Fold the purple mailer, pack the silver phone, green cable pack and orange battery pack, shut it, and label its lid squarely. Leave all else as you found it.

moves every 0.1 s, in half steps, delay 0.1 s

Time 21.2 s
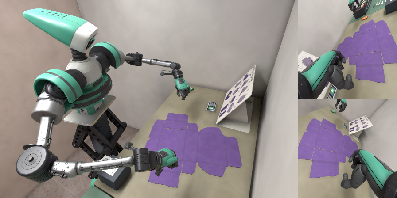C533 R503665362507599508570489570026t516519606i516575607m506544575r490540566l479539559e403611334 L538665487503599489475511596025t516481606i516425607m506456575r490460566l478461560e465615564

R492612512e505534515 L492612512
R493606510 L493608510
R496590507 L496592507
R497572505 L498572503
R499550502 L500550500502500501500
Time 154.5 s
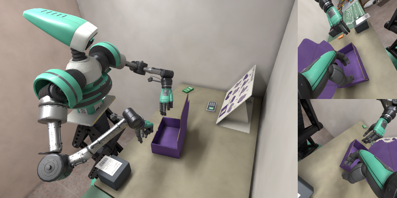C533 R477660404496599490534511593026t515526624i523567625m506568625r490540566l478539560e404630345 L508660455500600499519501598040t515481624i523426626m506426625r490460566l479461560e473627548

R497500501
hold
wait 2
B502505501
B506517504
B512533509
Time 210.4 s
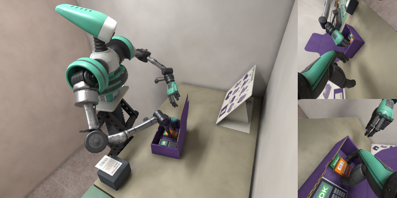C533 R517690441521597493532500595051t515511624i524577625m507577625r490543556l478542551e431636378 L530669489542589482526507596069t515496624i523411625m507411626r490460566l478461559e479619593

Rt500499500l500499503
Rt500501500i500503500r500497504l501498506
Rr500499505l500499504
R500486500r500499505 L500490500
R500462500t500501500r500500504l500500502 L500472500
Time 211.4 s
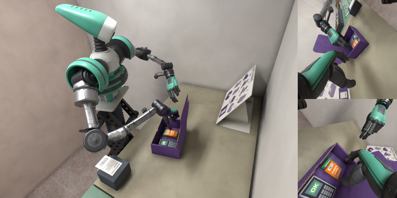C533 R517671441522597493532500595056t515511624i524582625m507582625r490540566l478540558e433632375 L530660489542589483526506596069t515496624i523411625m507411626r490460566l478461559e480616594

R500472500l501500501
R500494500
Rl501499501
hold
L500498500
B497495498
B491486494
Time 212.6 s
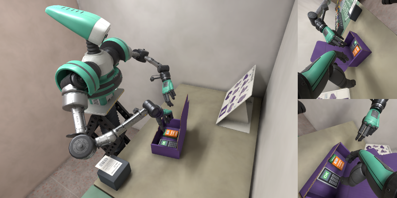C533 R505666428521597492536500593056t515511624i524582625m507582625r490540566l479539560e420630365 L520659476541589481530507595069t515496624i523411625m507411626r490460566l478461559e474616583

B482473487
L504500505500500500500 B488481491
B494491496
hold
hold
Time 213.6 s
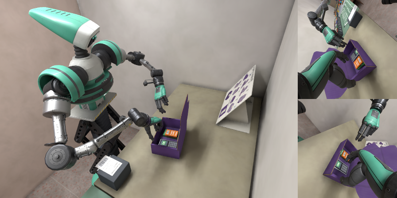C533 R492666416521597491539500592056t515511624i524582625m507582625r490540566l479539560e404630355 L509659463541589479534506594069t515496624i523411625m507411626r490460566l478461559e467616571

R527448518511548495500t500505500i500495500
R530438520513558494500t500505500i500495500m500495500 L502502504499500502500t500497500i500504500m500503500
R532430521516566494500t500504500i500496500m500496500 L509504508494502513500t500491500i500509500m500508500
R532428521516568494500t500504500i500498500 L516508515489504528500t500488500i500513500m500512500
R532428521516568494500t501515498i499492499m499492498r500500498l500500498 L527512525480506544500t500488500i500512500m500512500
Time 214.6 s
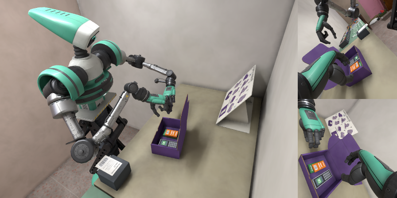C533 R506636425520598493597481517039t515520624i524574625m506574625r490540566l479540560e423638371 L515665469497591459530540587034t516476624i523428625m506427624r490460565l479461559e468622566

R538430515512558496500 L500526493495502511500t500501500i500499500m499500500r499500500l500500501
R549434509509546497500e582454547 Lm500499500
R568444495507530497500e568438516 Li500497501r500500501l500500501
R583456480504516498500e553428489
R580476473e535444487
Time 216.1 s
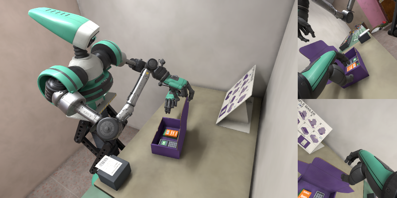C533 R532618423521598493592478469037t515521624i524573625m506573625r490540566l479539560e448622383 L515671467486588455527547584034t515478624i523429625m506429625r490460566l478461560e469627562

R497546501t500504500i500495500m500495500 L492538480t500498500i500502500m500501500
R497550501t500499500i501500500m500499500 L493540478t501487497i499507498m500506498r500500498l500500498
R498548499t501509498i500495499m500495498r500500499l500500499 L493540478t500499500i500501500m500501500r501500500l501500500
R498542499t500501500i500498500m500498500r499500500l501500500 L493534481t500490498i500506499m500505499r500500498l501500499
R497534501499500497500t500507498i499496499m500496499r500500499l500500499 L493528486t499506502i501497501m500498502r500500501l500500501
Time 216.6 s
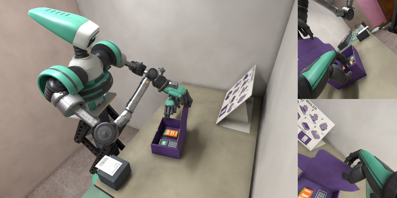C533 R531629423522597493592477469024t516528624i524567625m506566624r490540566l479539559e444628382 L513680462486588455527547584020t516469623i523435625m506434624r490460566l479461559e469632557

R499518502t501517495i499491498m500491497r500500497l500500498 L497514491m500498501
Rt500501500i500499500m500499500r500501500l500500501
Rt501506499i500497500m500497500r500501499l500500499 Lt500502500i500499500m500499500
Rt499492503i501503501m500502502r500500502l500500501 Lt500496500i500503500m500503500
Rt499498502i500498501m500498501 Lt500494500i500505500m500505500
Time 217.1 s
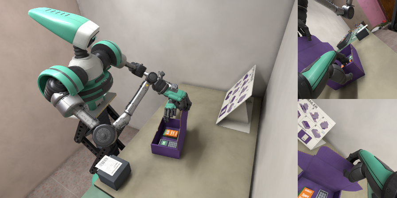C533 R531633423523597493592476469011t516536622i523562624m506561624r490541565l478539559e442630381 L513683461486588455527547584026t515473624i524433625m506433625r490460566l478461560e469634555

Rt499498502i500498501m500497501 Li500505500m500505500
Rt500502501i500497501 Lt500495500i500506500m500505500
Rt500504500i500495500m500496500 Lt500495500i500506500m500505500
Rt500505500i500494500m500495500 Lt500500499i500506500m500505500
Rt500504500i500494500m500495500 Lt500501500i500506500m500505500
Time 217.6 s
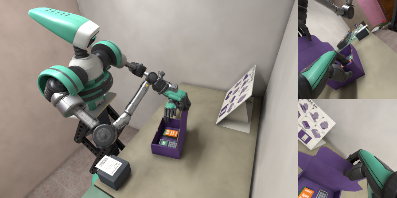C533 R531633423523597493592476469007t515536624i524558626m506557625r490540566l478539559e442630381 L513683461486588455527547584011t515467625i524441626m506440626r490460566l478461560e469634555

Rt500504500i500494500m500495500 Lt500492498i499504499m500503499
Rt500504500i500495500m500495500 Lt502475492i498509496m499508496r500500498l501500498
Rt501507497i499496498m500497498 Lt505463483i496515493m499514492r500500497
Rt502522490i497490494m499491494r500500497l501500498 Lt505461479i496517491m499516490l501499497
Rt505534481i496484491m498485490 Lt505462480i496519491m498518490r500500497
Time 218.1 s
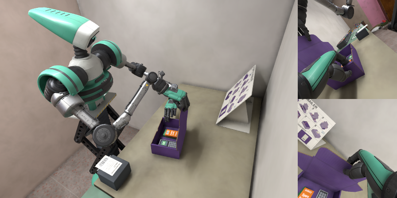C533 R531633423523597493592476469000t515539624i524553626m506553625r490540566l478539559e442630381 L513683461486588455527547584006t515464624i523443625m507443625r490460564l479461558e469634555

Rt505535480i496482491m498483490r500500497l501501497 L498498499t505464481r500500497l501500497
Rt505534481m498483490r500500497 Lr500500497l500500498
Rr500500497l501500498 L499498502500502500500m495518490r500500497l500500498
Ri497481491r500500497l500500498 Lr500499497l500500498
Rr500500497l500500498
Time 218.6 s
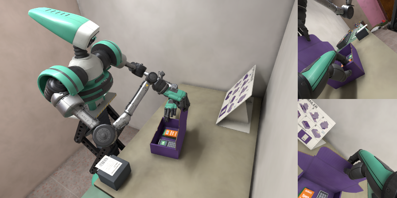C533 R531633423523597493592476469000t514541623i520553625m506553625r490540561l479540555e442630381 L513683461486589456527546584005t515463624i523443625m507443625r490460560l479460554e469633555

Lt506464481r500499498l500499498
Rr500501497l500501498
hold
R492500502497500493500 Lr500499499l500499499
R478502507491502477500r499501499l500501498
R462504511487502465500
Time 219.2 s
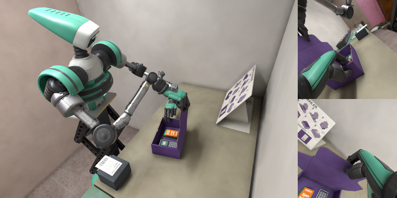C533 R531633423524597492592475469000t516541623i526552625m506553625r490541557l478541552e441630381 L513683461486589456527546584005t514463624i523443625m504443625r490459557l478459552e469633555

R449506516485500457500 Lr499499499
R440512518485500457500i493482491r500502499e442526469
R434520524484500456500
R431528524484500456500
R430536526485500457500 L500500500
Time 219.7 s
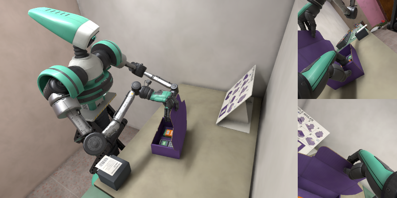C533 R520635426555582481577442473000t515541623i525553625m506553625r490543556l478542551e429637375 L513683461486589456528546584005t514463624i523443625m504443625r490458556l478458551e469633555

R441536521484500458500
R461532512484500458500
R485524505484500456500e480506494
R506518499484500456500e497500498
R523516494483500457500
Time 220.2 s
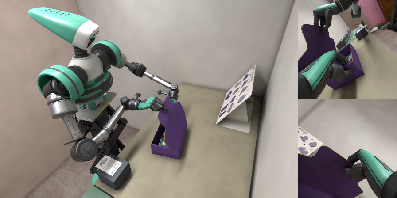C533 R508640430580554473550416482000t515541623i525553625m506553625r490543556l478542551e417642372 L513683461486589456528546584005t514463624i523443625m504443625r490458556l478458551e469633555

R539514488484500458500
R553512482486500460500t505532482i494481490m499481488
R562514479487500465500
R566520476489500473500
R564526475490502482500
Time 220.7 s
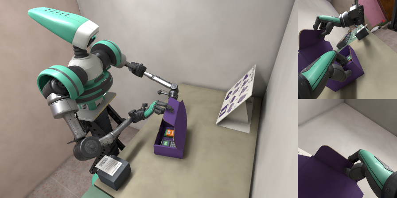C533 R517641428593519469518402493000t515543622i524554625m506554626r490543556l478542551e421641375 L513683461486589456527546584005t514463624i523443625m504443625r490458556l478458551e469633555

R554530476495502489500t505530484i495478489m499479487 Lt505465482i497521491r500499499l500500499
R542530480498502496500
R530526484
Rt505532483i495479490m498481489 Li501522490m501518489
R501504491502504511500
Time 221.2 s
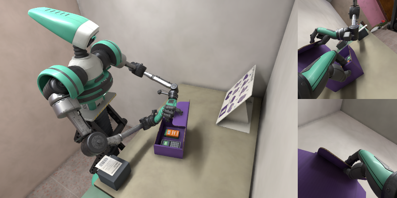C533 R528644425595507469506400497000t516541623i523553625m506553625r490543556l478542551e427641380 L512683461486589456528546584005t512463624i517443625m504443625r490457555l478458551e469633555

R482488498506504523500e483494475
R473474501512504537500e475492465 Lt503465482i495520491
R470468502515502543500e476492467
R476470501516502549500t504534481i495481490m497484490e480494475
R481474500517502550500e489494483
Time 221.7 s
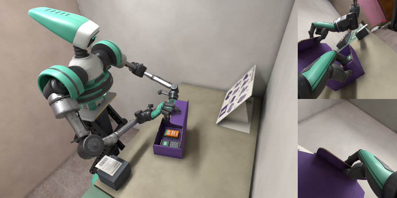C533 R524641426591528470526404491000t516540624i524552625m507552624r490543556l478542551e424640374 L513683461486589456527546585005t516463624i526443625m507443625r490457555l478458550e469633555

R487482501514500540500t502518493i498490496m498491496
Rt501500500i501499500m500499500
R499498502501500506500t501499500i502501500m501501500
Rt501499500i501501500m501502500
Rt501499499i501502499m500502499
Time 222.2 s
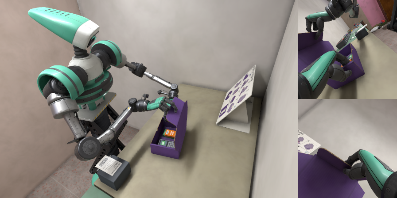C533 R520638426581553473550415483000t516538624i524554626m507553625r490543556l478542551e422639372 L513683461486589456527546585005t515463624i526444625m507443625r490457555l478458550e469633555

Rt500498500i500502500m500502500
Rt500491500i500510500m500509500r500498504l500499503
Rt499486501i500515500m499514501
Rt499488500i499513500m499513500r500498507l501498506
Rr500500504l501499503 Lt505464482i494519491
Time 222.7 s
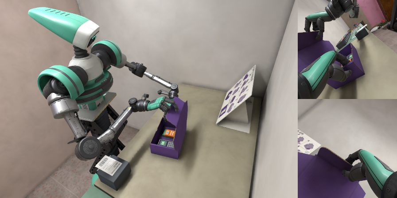C533 R521638426581553473550415483018t516530624i525563625m507563625r490541559l478541553e422639372 L513683461486589456527546584005t515463624i526444625m507443625r490457555l478458550e469633555

Rr500500504l500500502
Rt500499500r500500503l500500502
hold
hold
R478486507r500499501l500500502 Lt505473488i500517492m499514492
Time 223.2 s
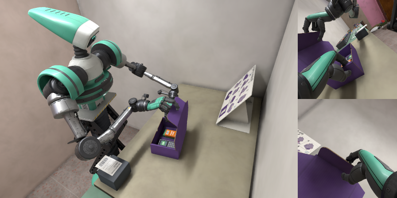C533 R521638426581553473550415483032t515523624i523570625m507570625r490541565l478540557e422639372 L513683461486589456528546584005t513463624i520443625m507443625r490457555l478458550e469633555

R458472513502500501500 Lt502490497i500506498m500505498
R443458510504498508500 Lt500501500i499499500m500499500
R446454495510498514500 Li498499500m499499500
R465456470518496527500e487480465 Lt500501500i499498500m499498500
R487462446527494539500l501499500e490466453 L499496502t500501500i500498500
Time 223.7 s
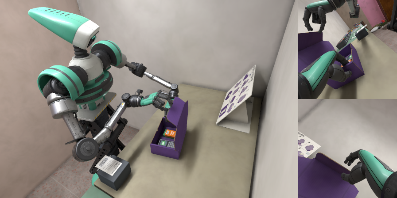C533 R511631428578557475554418481032t515523624i523570625m507570625r490540566l478540559e419639370 L513683461486589456528546584009t513465624i520441626m507441626r490457555l478458550e469633555

R505466427533490548500e489454445 L505476511t500505500i500495500m500495500r500501501l500501501
R511472421536488550500e487448443 L509452523499498502500t501512499i502488499m500488499r500501502l501503503
R513474418538488551500e489444447 L514428538499494504500t501512500i502487500m500485499r500501505l500501504
R512478417538488551500 L517420547501488510500t501508500i503491500m500489499r500501504l501501503
R506486411539488542500 L524422551500474519500i502497500m500497500r500501506l501500506e490450551
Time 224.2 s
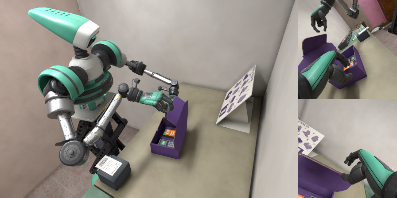C533 R510625412551586500582451468032t515523624i523570625m507570625r490540566l479539559e416628358 L514675465486588455526547584031t514475624i521430625m506429625r490458558l478461553e469630559

R501498405538490533500 L525434550498462528500m500502500r500501505
R493512395538492518500 L526442551500454533500i501501500r500501505
R487524389539492506500 L527448549501450539500t501500500r500500502
R484534386540494500500 L531450544501448539500r500500501
R486538395540494498500 L532452535500446540500t501498500i500502500m500502500r500500501
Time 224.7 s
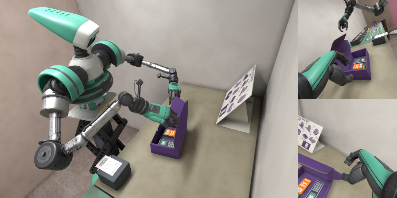C533 R510625389528590533593483466032t515523624i523570625m507570625r490540566l479539559e402619348 L520658477480584450486548587036t514479624i524428625m506427625r490460565l479461559e464618572

R495550425538496496500 L540456519500446540500t500497500m500501500
R504562462537496495500 L548460503500446540500t501487498i499507499m500506499r500500498l500500499
R514572504530496498500 L557462487501446539500t500498500i500501500m500501500r500501500l500500501
R519572529523496498500 L558464478501446539500t501490498i499506499m500505499r500500498l500500499
R517558540514498500500 L558464474499446538500t499506501i500497500m500498501r500500501l500500501
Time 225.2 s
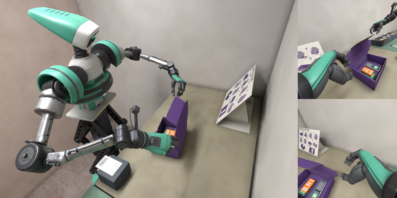C533 R509637374529575560594492466032t515523624i523570625m507570625r490540566l479539559e389620348 L530648480477577441435533569024t516471623i523433625m506431624r490460565l478461559e463607578

R512542532 L555468471499448538500
R507518519 L543480468498458532500i501496501
L528496465501468524500
L510512466500480514500l501500500
L503518471
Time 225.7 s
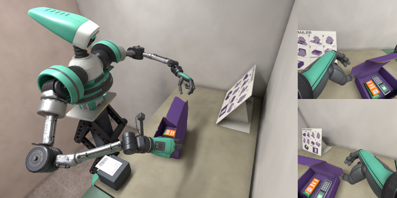C533 R512645381528570565594494466032t515523624i523570625m507570625r490540566l479539559e392626351 L542642473479571433408509538032t515476624i524430625m506429625r490460566l478461560e470606574

L497516483
R500500500 L499508494500498500500
hold
hold
hold
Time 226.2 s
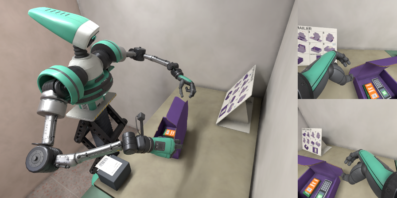C533 R512645381528571565594494466032t515523624i523570625m507570625r490540566l479539559e392626351 L543645469481571432406507534032t515476624i524430626m506429625r490460566l479461560e471608572

R502506508502500501500t500504500i500496500m500496500 L500506493501500503500t500499500i500502500m500502500
R505516518502502504500t501509498i500495499m499496499r500501499 L500516486501502506500t501490498i499506499m500505499r500500499l500500499
R510524528501504506500t500501500i500498500m500499500r500501500 L500524478503502507500t500498500i500503500m500502500r500500501l500501500
R512528532503504507500t500505499i500497499m500498499 L501528477503500507500t501494499i500504499m500503499r500499500l500501500e517510482
R511526531503504507500t501515496i499492498m500492498r500500498l500501498 L498526477503500507500t502484495i499509497m500508497r500499498l500500498
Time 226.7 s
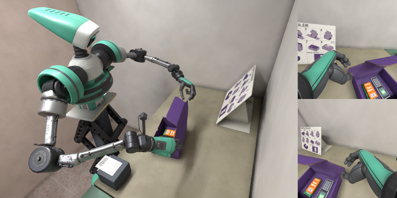C533 R513649384527571565593497464024t516528624i524567625m506568624r490541566l479539559e393628352 L543648466478571433406503534024t515472624i524434625m506433625r490460566l479461559e473610570

R508522524t500501500i500499500m500500501r500499500l500501500 L499520480501500506500t500498500i500502500m500501500r500500499l500499500
R506510513t501509498i499495499m500496499r500500499l500500499 L499510490t500492498i499504499m500504499r500500498l500499499
Rt499490503i501505502m500504502r500500502l500500501 Lt499511503i501494502m500496502r500500502l500500501
Rm500502501r500500501
Rt499495502i501501501m500500501 L500500500t499505502i501499501m500500501
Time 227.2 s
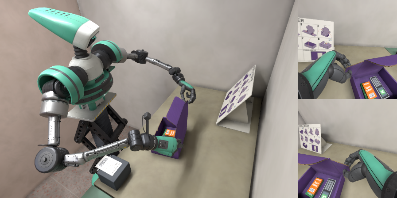C533 R515653388527570566593499463016t516533623i523564625m506565625r490540565l479539559e396631355 L542652462475571434406500534016t515467623i523437625m506436624r490459565l478461559e475611567

Rt500504500i500495500m500496500 Lt500497501i500504500m500504501
Ri500494500m500495500 Li500505500
Rt500505500i500494500m500496500 Lt500495500i500505500m500505500
Rt500503500i500494500m500495500 Lt500495500i500505500m500506500
Rt500503500i500494499m500495500 Li500505500m500506500
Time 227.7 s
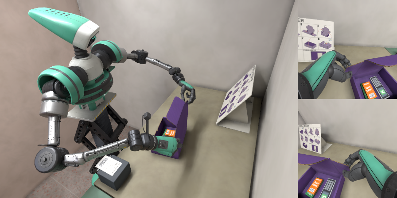C533 R515653388527570566593499463010t515535624i524559626m506560625r490540566l479539559e396631355 L543652462476571434406500534011t515466624i524440625m506440625r490459566l478461559e475611567

Rt500504500i500494499m500495500 Lt500496500i500505500m500505500
Ri500494500m500495500 Lt500496500i500505500m500506500
Rt499504500m500495500 Lt500496500i500505500m500505500
Rt499500500i499499500m500499500 Lt500493498i499503499m500504498r500500499
Rt501515494i498494496m499495496r500500499l500500499 Lt502479491i497509496m499509494r500500497l501500498
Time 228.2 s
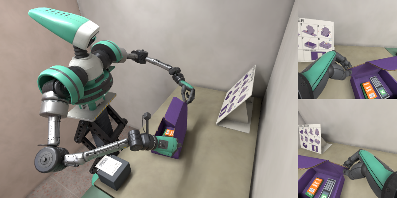C533 R515653388527570566593499463001t515537625i524552626m506554626r490540566l479539559e396631355 L543652463476571434406500534000t515462625i524447626m507446627r490459566l478461559e475611567

Rt504529486i496488493m499488492r500500497l500500497 Lt504466481i496514492m498516489
Rt505537480i495482491m499483490l501500497 Lt505464479i496516491m498518488r500500497l501499497
Rt505534481i495482491r500500497 Li496518491m498519489r500500497
Ri495481491r500500497l501501498 Li495517492r500500497l501500498
Rl500500498 Li494516492r500500497l500500498
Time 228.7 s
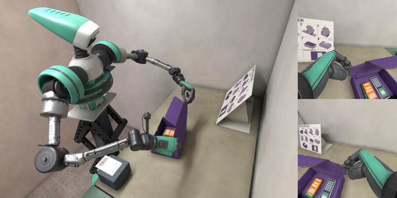C533 R515653389527570566593499463000t515540624i525551625m504553624r490540562l479539556e396631355 L543652462476571434406500534000t515459624i525448625m506447625r490459562l479460556e475611567

Ri494483491r500500497l500500498 Lr500500497l500500498
Rr500500497l500500498
Lr500499497l500499498
R497500501499504502500i495482491r500501498l500501498 L497500501502498501500
R492500502501518503500 L491500503502482501500
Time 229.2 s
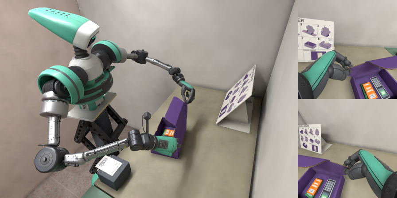C533 R515653389527570566593499463000t515540623i524551625m504553624r490540558l479540553e396631355 L543652462476571434406500534000t516460624i526449625m506447625r490459558l479460553e475611567

R485502505501534503500 L484502506500466500500t505464480i493516492r499499499l500499499
R481502507500542500500r499501499l500501499 L477502506500456500500
R480502508500544500500 L474502502500456500500
R482504510500544500500 L476502501500456500500m498519488r500499499l500500499
R483504511500544500500m501483489r500501499 L477504499500456500500
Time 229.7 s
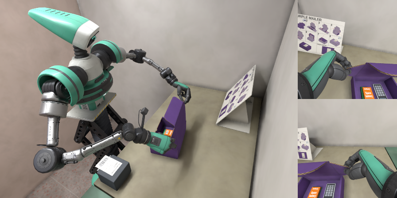C533 R512653390544571555578500438000t513541623i522551625m504554625r490541557l478542551e390636358 L539652463497571430400500505000t515459624i524449624m506446626r490458557l478458552e471611570

R483504515500542500500 L476504496500456500500
R483504518502540501500 L474504492500458500500
R483504522502538501500m500480488r500501499 L472504489500462500500t507465481m497522487
R485504526502536501500 L471504486499464502500
R488504533499536502500 L469504482499464502500
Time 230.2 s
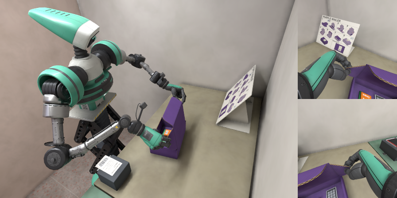C533 R508653393561570537552500415000t512542623i522551625m505555625r490543556l478542551e388647371 L534652463522571433405501469000t514458623i524449624m507445626r490457556l478458551e468620568

R488504540501538503500 L466504475499462502500
R493504548502538501500 L465504470500462500500
R496506550502538501500e539526569 L465506462502462501500
R501506549499534502500t506532482i497480490m499483490 L469506460502466501500
R505506547501530503500 L476506460501470503500t506465480i494519490m498518488e512542417
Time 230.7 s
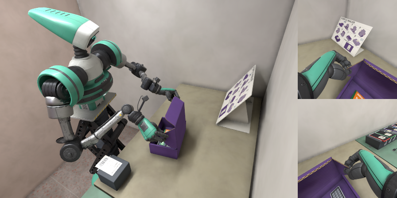C533 R506653400570570515521500402000t515541623i522554626m505552624r490543556l478542551e394655387 L527652459543570444420500440000t516459624i525447625m506448625r490457556l478458551e469634555

R509504537502522501500 L484506466501478503500
R508504532502514501500t503533482i495478489m498486491 L489508473502486501500t504464480m498516490
R501510524498504496500 L485514483499494497500
R490518522496498492500 L478522493497500493500
R480528520494496487500t500534481i494479490m498488493 L469532499496504488500
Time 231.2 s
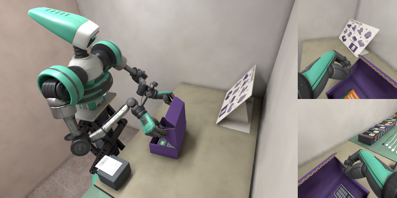C533 R506654406573568502505498400000t519540624i525554626m507551623r490543556l478542551e400658398 L524653455554569451432501427000t519460624i524446625m507449624r490457556l478458551e470641541

R474536521494494484500 L466540504495504485500
R476538522494494484500 L467542502495504485500t501464480i494521490m498515491
R480538520494494484500 L471542500495506485500
R483540518495494485500 L477544499496506488500
R485542516494494487500t498534481 L478546500496506488500t500463479i494520491m499513491e485500516
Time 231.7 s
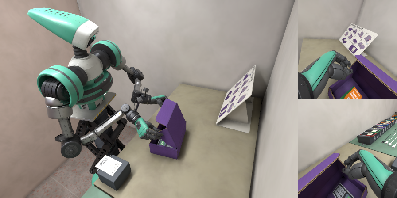C533 R500660408583556498503492400000t519540624i525555626m508551624r490543556l478542551e389657395 L517659457564556448433508426000t519460624i525445625m506450624r490457556l478458551e463643546

R487544516494494487500 L479548498496506488500
R490544515494494487500 L482548498496506488500i494522490
R493546514494494487500 L487550498498504489500
R493544514495494489500i493478489m497489493 L488546500498504489500
R497532512496494495500 L492534497t499464480i496522489m500513492
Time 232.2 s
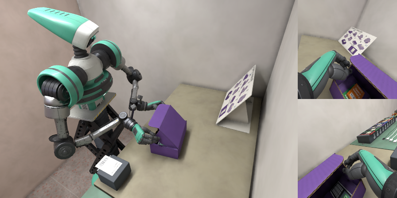C533 R495669410590543496502486401000t518540624i525554626m508551624r490543556l478542551e381656393 L513668458571544445434514426000t519460624i522445626m505450624r490457556l478458551e459644549

Ri494479490m498489494 L496520495500506500500
hold
Rt498534481i494478489 Lt498464479i495521490m500512493
L500506493
Lt497464479i494522489m500511493
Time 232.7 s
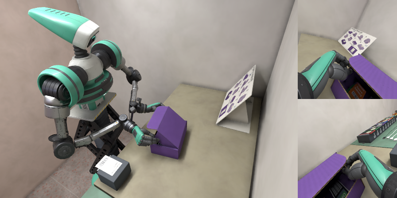C533 R495671411591542495502485401000t519539624i523554626m508551623r490543556l478542551e380656393 L512670459572542444434515426000t519460624i524445626m505451624r490457556l478458551e457645550

R504504505t494528486i496482492m497493497 Lt497480492i497512496m500506497
Rt493523490i497486494m497496499 Lt499500500i499500500m499500500
Rt492518492i497487495m498498500 Lt500501500i500499500m500499500
Rt492515494i498488496m499500500 Lt500501500i500499500m500498500
Rt492513494i498489496m500501500 Lt499501499i500499499m500497500
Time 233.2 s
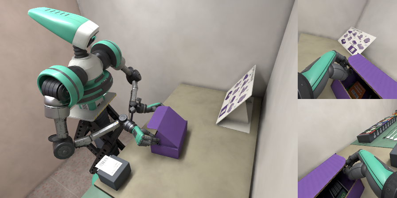C533 R495671410591542496502485401000t517539624i524555626m506551624r490543556l478542551e380656393 L512671458571542444433514427001t520462625i525442627m505450624r490457556l478458551e457645550

Rt493512495i498490496m500501500 Lt499502499i500499499m500497500
Rt494511496m501502501 Lt497509500i500494499m500489501r500500503l500501503
Rt494510496i498492497m500497498 Lt497510500i499493499m501488501r500501504
Rt494509496m500497498 Lt497507500i499493499m501490501r500503505l501502506
Ri499492497 Lt498502500i499496499r500502505l501500504
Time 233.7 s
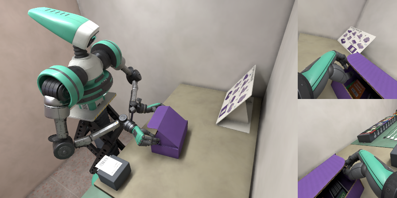C533 R495671411591542496503485401000t517539624i524555626m506551624r490543556l478542551e380656393 L512671458570543443433514428020t517471624i524434625m506438625r490458559l478459553e457644550

Rm500499499 Lr500500504
Rt495509497 Lt499500500m500499500r500499503l500500502
Rm500500501 L496498502i499502500r500500502
L487492506i500503500r500500502
L476486511i500504500l500500501
